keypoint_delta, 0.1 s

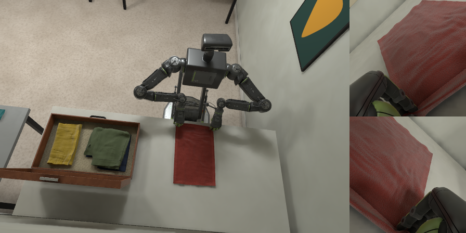R 191 1491 664, -1 100 -9, -2 -9 -100, 0, tips 11 37 124, 22 50 126, 3 51 127, -13 47 122, -27 49 109. L 435 1490 644, -1 100 -8, 17 8 98, 0, tips 17 -38 125, 22 -53 126, 4 -52 126, -13 -47 122, -27 -49 109. Base. Camera 1516, 9 90 44, 99 -10 0

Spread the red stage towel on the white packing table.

R500500500499500500499500500t505513495i499502500m501502497r500508500l497512502 L500500500501500500501500500t500488494i499504497m500496498r500489501l498491502 B500500500
